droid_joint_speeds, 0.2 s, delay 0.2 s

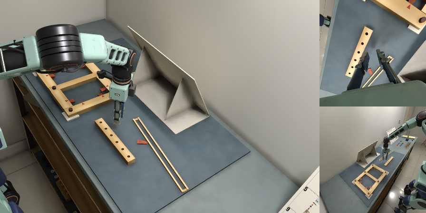R joints 53 60 57 104 119 -55 -99, 502 -95 80, -3 3 -100, 75 66 0, 29. Torso joints 455. Base. Camera 11 -841 974, 50 54 -68, 79 -61 10

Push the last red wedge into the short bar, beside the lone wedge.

[0.12, 0.10, -0.09, -0.37, 0.04, -0.06, -0.08, 0.79, 0.000, 0.000, 0.000, 0.00]
